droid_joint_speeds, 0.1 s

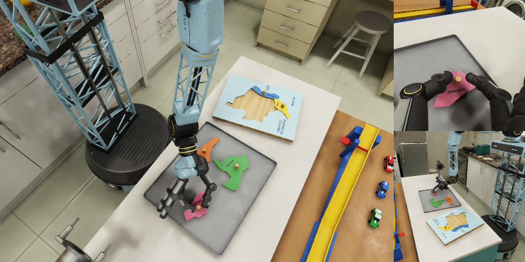R joints 10 82 -10 103 30 -51 94, 678 -346 845, 50 -62 -60, -69 -71 15, 25, tips 0 -25 175, 30 125 157, 0 23 178, -30 124 157. Torso joints 804. Camera 779 -567 1698, -23 48 -85, 90 44 0

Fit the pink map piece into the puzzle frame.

[0.00, 0.04, 0.01, -0.04, 0.01, 0.00, -0.01, 0.87, 0.000, 0.028, 0.000, 0.000, 0.000, 0.000, 0.000, -0.025, 0.000, 0.000, 0.000, 0.000, 0.000]
